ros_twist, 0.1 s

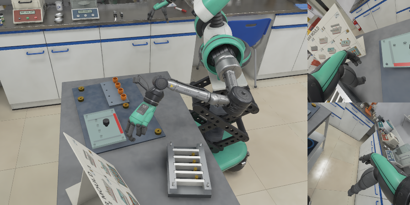R 390 -308 207, 0 0 -100, 100 0 0, 96, tips 15 -12 123, 21 106 124, 4 106 125, -13 107 122, -28 104 102. L 460 621 109, 2 2 -100, -62 -78 -3, 44, tips 15 -17 124, 23 -76 126, 7 -76 125, -10 -40 66, -21 -39 60. Base. Camera 398 1369 844, 0 -79 -61, -100 -2 3

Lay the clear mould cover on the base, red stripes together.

right_twist: {linear: {x: 0.000, y: 0.000, z: 0.000}, angular: {x: 0.00, y: 0.00, z: 0.00}}
right_gripper: {position: 0.096}
right_thumb: {thumb_x: 0.000, thumb_y: 0.000, thumb_z: 0.000}
right_index: {index_x: 0.000, index_y: 0.000, index_z: 0.000}
right_middle: {middle_x: 0.000, middle_y: 0.000, middle_z: 0.000}
right_ring: {ring_x: 0.000, ring_y: 0.000, ring_z: 0.000}
right_little: {little_x: 0.000, little_y: 0.000, little_z: 0.000}
left_twist: {linear: {x: 0.174, y: -0.148, z: 0.007}, angular: {x: -0.02, y: 0.01, z: -0.60}}
left_gripper: {position: 0.044}
left_thumb: {thumb_x: 0.000, thumb_y: 0.000, thumb_z: 0.000}
left_index: {index_x: 0.000, index_y: 0.000, index_z: 0.000}
left_middle: {middle_x: 0.000, middle_y: 0.000, middle_z: 0.000}
left_ring: {ring_x: 0.000, ring_y: 0.000, ring_z: 0.000}
left_little: {little_x: 0.000, little_y: 0.000, little_z: 0.000}
cmd_vel: {linear: {x: 0.000, y: 0.000}, angular: {z: 0.00}}
